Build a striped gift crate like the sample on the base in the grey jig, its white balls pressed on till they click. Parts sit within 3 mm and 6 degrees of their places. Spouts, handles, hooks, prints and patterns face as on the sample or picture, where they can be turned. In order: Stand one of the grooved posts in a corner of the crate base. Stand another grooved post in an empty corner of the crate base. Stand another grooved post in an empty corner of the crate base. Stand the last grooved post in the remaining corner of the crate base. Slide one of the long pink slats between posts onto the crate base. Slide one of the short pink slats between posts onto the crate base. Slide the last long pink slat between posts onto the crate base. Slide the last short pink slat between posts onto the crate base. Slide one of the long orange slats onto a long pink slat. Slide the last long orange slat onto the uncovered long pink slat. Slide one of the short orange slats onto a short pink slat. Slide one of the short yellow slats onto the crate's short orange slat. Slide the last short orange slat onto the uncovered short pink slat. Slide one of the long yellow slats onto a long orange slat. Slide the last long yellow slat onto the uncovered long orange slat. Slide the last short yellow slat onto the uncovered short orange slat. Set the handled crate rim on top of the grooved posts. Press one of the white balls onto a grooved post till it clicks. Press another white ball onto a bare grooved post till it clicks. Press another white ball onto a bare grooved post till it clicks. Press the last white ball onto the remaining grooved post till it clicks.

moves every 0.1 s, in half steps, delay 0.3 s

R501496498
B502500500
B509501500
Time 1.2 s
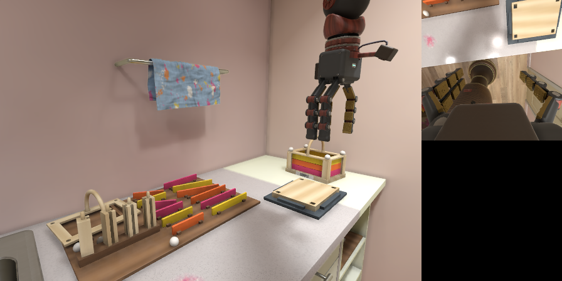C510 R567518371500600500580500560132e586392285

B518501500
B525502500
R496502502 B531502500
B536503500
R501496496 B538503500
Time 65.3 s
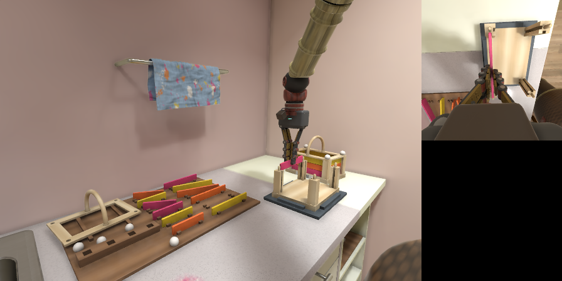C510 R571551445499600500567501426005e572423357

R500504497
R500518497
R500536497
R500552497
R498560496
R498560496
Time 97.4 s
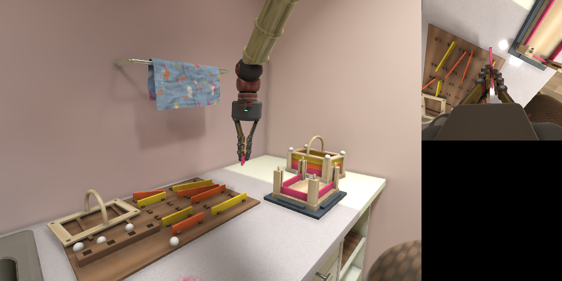C510 R529542431497600500595503469005e555415346

R596496519501460498500
R596498519501460496500
R596500519501460496500
R596500519501460498500
R595500520501460498500
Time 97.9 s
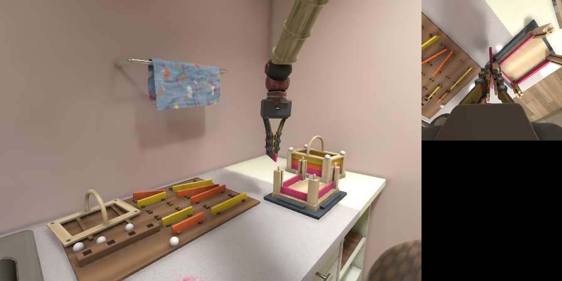C510 R552541437497600499600503502005e566416349

R596502519501460498500
R595504520501460498500
R591504518501460498500
R584506518502464497500
R568504513502472497500
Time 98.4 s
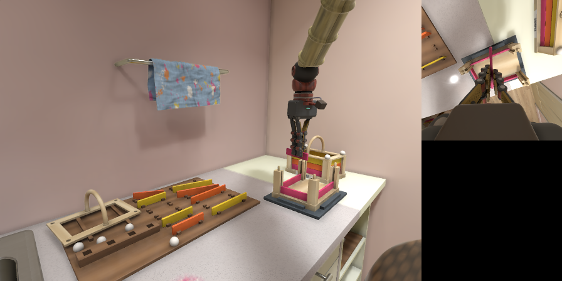C510 R577542443498600499593502537005e577419354

R545502506501480498500
R523498502501488498500
R513498500501494498500
hold
hold
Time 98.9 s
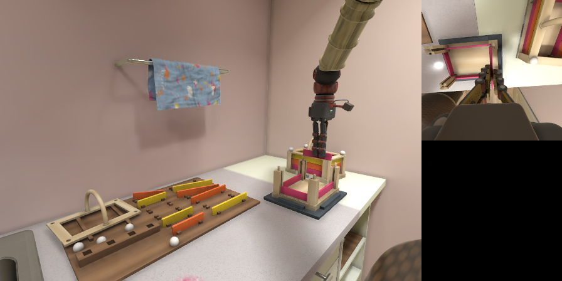C510 R599545448499600499576501565005e586424358

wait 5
R500500497
R498506499
R497514500
R498520499500498500500
R500520497
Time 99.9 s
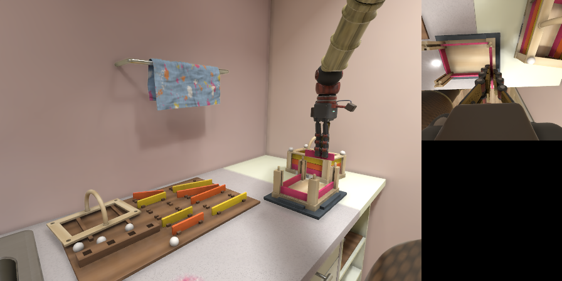C510 R601545448500600500574500567005e586424358

R501516496500500500500
R501510496
hold
hold
hold
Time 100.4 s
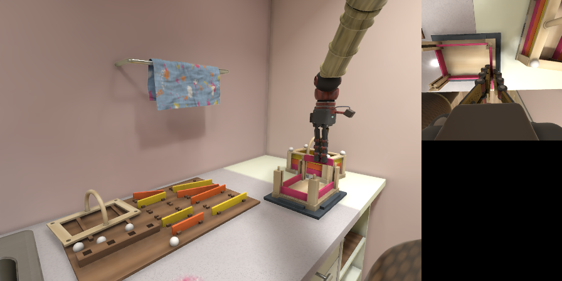C510 R601550449500600499574501568005e586427360

hold
R498502496
R498516496
R500536497
R500554497
R500562497
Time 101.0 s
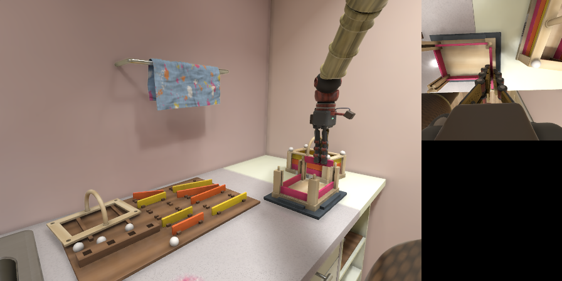C510 R601552449500600499574501567005e587427360

R500558497
R498542496502500501512
R498524496
R500510497
R500502497501500498500
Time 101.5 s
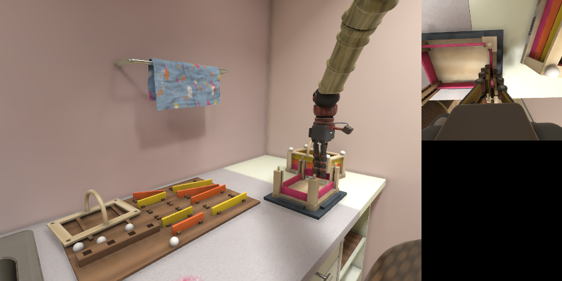C510 R601566449500600499574501567005e587435365

R500498497
hold
hold
R500488497
R500474497
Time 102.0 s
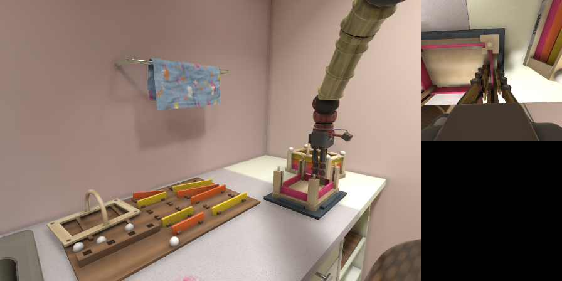C510 R601570449500600499574501567018e587437366

R495454496500502500500
R486436495500506500500
R469424492500514500500
R442424487500524500500
R422434484500532500500
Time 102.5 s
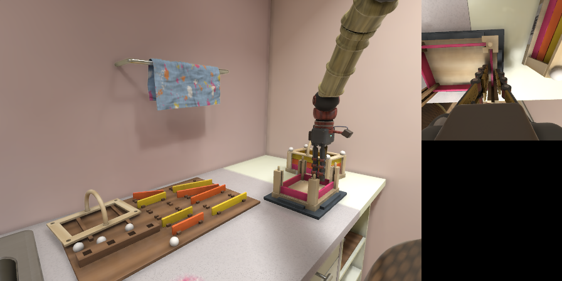C510 R601566449500600499574501567018e587434365

R412448485500536500500
R409464485499538502500
R410476483499538502500
R412484485499538502500
R410490483500538500500
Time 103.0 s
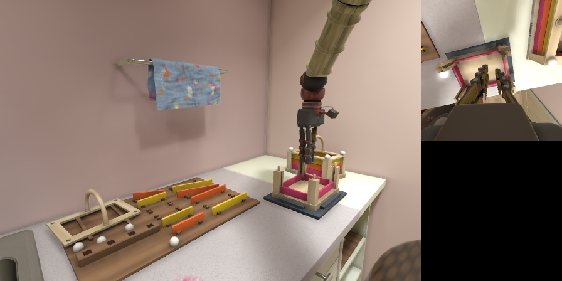C510 R587550446500600500586500552018e579423357

R410496483500538500500
R410502481500538500500
R411506482500538503500
R410510483500538503500
R410514483502538501500
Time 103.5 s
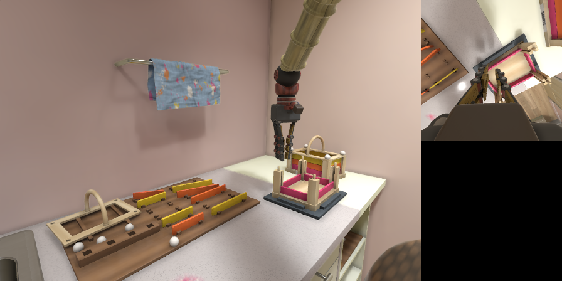C510 R561546443501600500599500516018e568420354

R409518485500538500500
R410522483499538502500
R410524483500538503500
R410526483502538501500
R411528482502538501500
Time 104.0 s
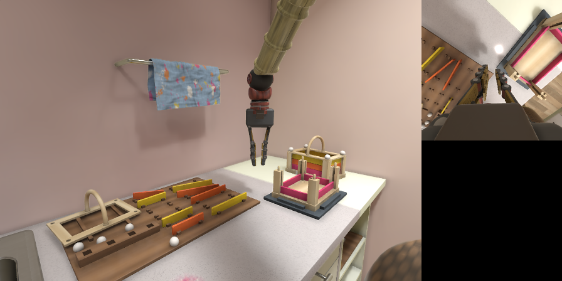C510 R540549439500600500599500484018e556422354

R410532483502538501500
R410534483502538501500
R416534482500536500500
R424530486500532503500
R441524489500524503500
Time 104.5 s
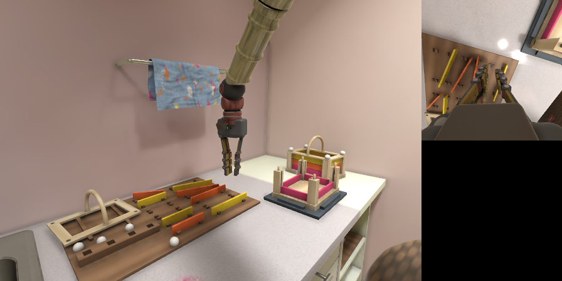C510 R514558435500600500586500448018e544427355

R462516491502516501500
R479506495502510501500
R491502496
R497500498499502502500
R501498498
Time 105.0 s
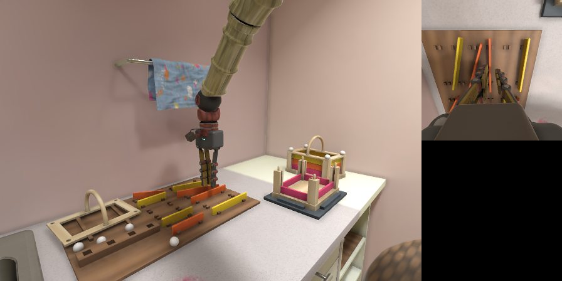C510 R496566432501600500570499428018e534434357

hold
hold
hold
R501500498
R501506498
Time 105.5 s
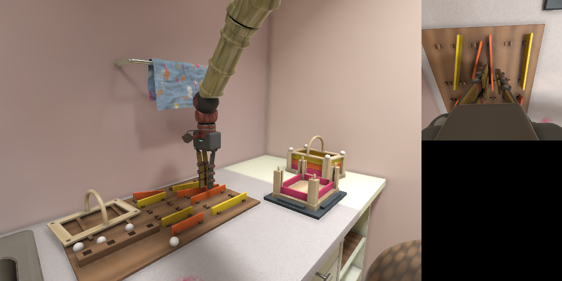C510 R494567432500600499568499427018e533435357

R501518498502502501500
R501530498
R502532497500500500482
R501524498
R501512498
hold
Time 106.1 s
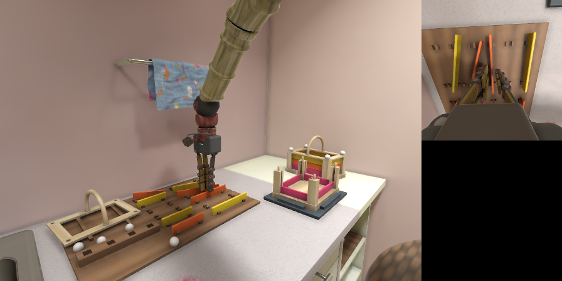C510 R494571432500600500567500426018e533437358

hold
hold
hold
hold
R501490498
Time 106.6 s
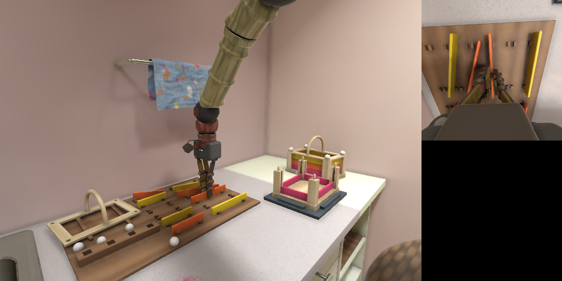C510 R495575432500600500568500426006e532439359

R501478498
R507456498
R517436500
R536424505
R561422508
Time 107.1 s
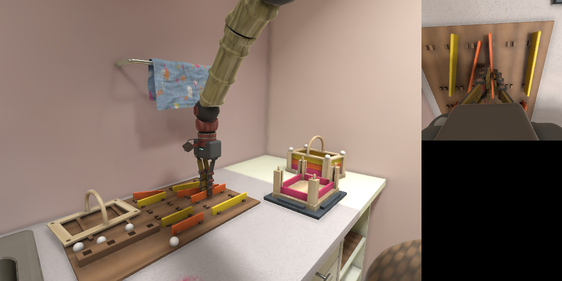C510 R495573432500600500568500426005e533438359

R580428512500500500500
R592438513
R596450514
R600456517
R600462517
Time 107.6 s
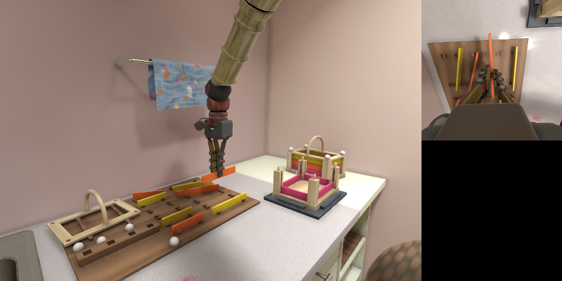C510 R506556434499600500568501426005e541427354

R602468516
R604474515501502498500
R606480514
R606486514
R606490514
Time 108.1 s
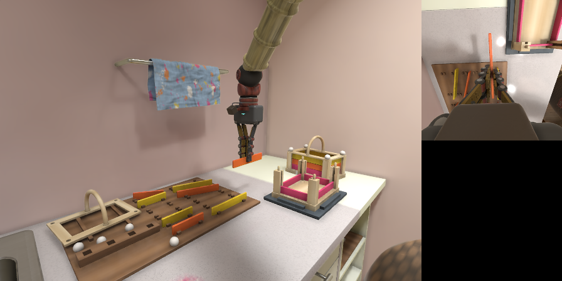C510 R532545439499600500568501426005e555420352

R598496513
R586500512
R564502508
R542500504
R523500499
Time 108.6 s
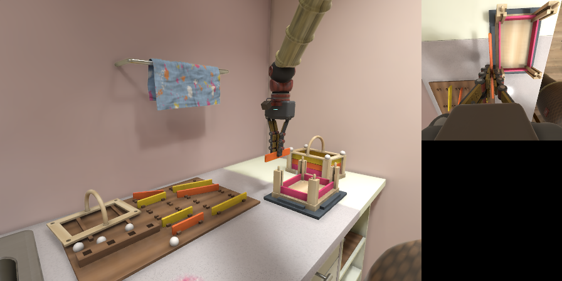C510 R560543443499600500567501426005e568419353

R511498498
R506498499500500500500
hold
hold
hold
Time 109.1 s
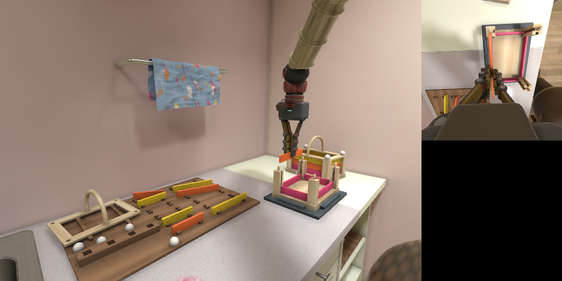C510 R571544445499600501567501426005e572420354

hold
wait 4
R500498497
R501504496
R501510496498500499500
R501516496
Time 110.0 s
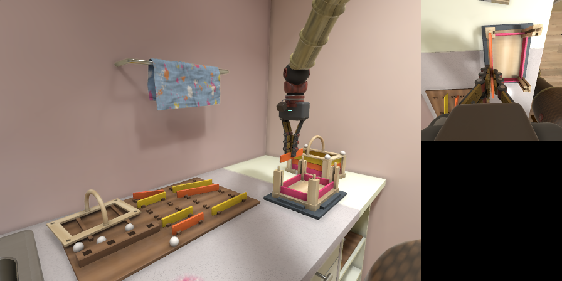C510 R571544445499600500567501426005e573420355

R500518497
R500520497
R498516496
R499512494
R501506496
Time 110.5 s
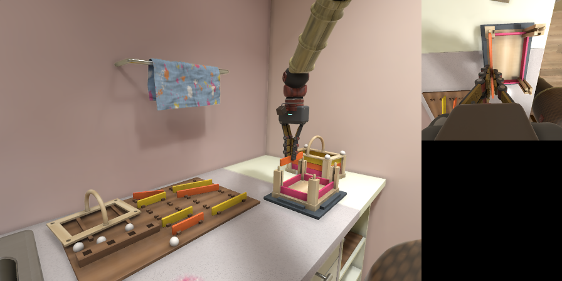C510 R571548445500600499567500426005e572422356

hold
R500496497
hold
hold
R500504497
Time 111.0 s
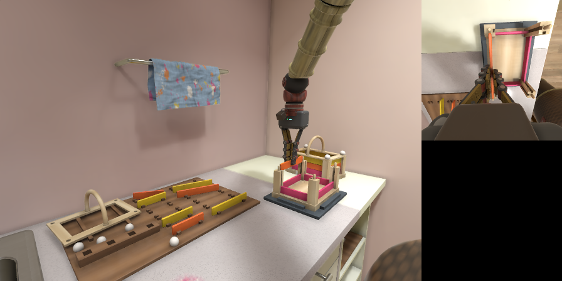C510 R571551445500600500567500426005e572424358

R500520497
R500536497
R500548497
R500544497500500500512
R499530494
R498512496
R499502494
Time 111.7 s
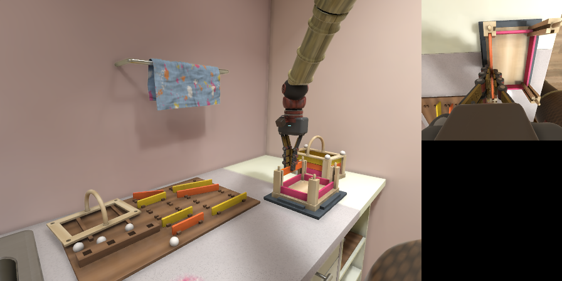C510 R571557445500600499567500426005e572428360

hold
hold
hold
hold
hold
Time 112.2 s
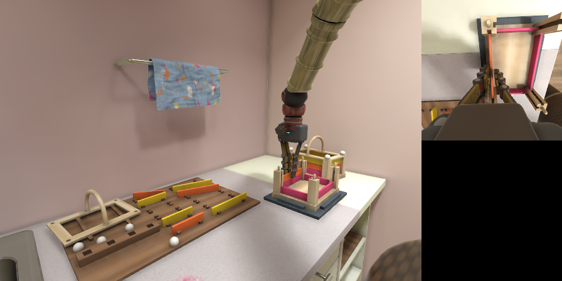C510 R571563445500600499567500426015e572430362

hold
R500488497
R500476497
R497458498502502501500
R490442497
R471434496500504500500
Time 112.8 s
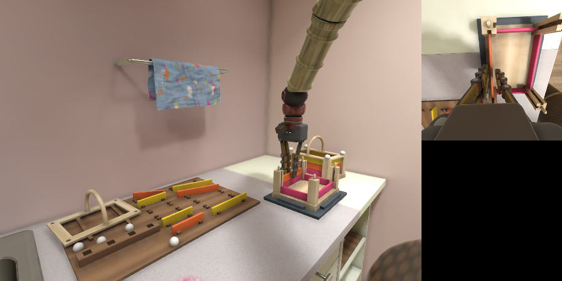C510 R571562445500600499567500426018e572430362

R445440494500506500500
R418454494500508500500
R402472492500510500500
R394490491500510500500
R393502493500510500500
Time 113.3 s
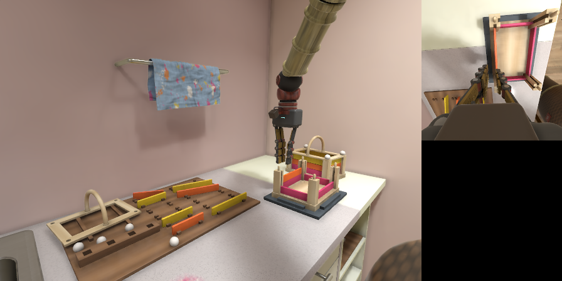C510 R563549445499600500564501423018e570423357

R394510491500512500500
R394516491500512500500
R394520491502512501500
R396526493500512503500
R397530491500510503500
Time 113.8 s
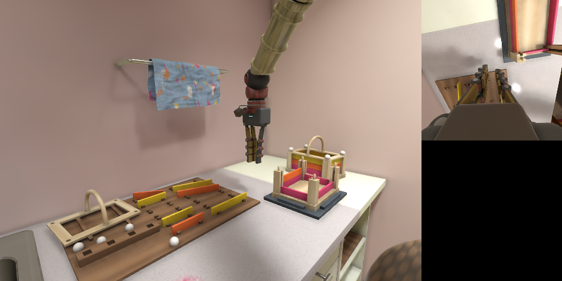C510 R538548443500600500557500418018e557423356

R399532492502510501500
R399534492502510501500
R400536491502510501500
R407534491502510501500
R419532492502510501500
